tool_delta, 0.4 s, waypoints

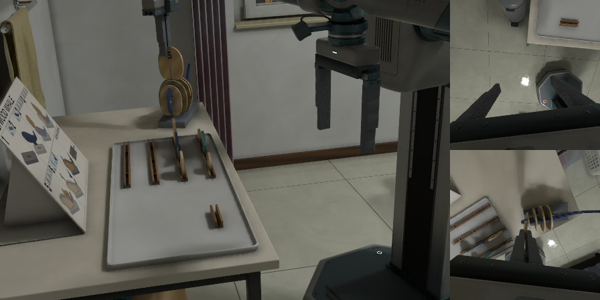R -204 363 1780, 0 100 -1, 47 1 88, 5. L 199 368 996, 0 100 0, -39 0 92, 128. Base. Camera 1353, -2 36 93, 100 5 0

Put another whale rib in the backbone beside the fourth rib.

R548599489499501468495 L500499501500500500500 B500500500
